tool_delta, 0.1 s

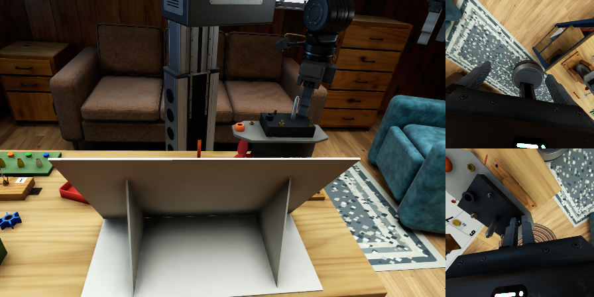R 215 273 624, 0 100 0, 41 0 91, 9. L 565 116 797, 0 100 0, -80 0 -61, 110. Base. Camera 484, 4 54 84, 100 -8 0

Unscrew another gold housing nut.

R500499500500500476491 L500500500 B500500500
